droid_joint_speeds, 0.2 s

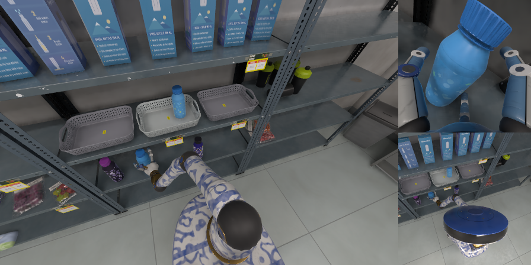R joints -6 110 37 66 -15 -70 57, 658 293 100, 95 26 -16, 27 -96 -1, 141, tips 0 -79 147, 68 39 147, -68 39 147. Torso joints 449. Base. Camera 14 126 1015, 62 -21 -75, -32 -95 0

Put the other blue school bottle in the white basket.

[-0.01, 0.01, 0.00, -0.01, 0.00, -0.01, 0.00, 0.01, 0.000, 0.000, 0.000, 0.000, 0.000, 0.000, 0.000, 0.000, 0.000, 0.000, 0.000, 0.000, 0.00]
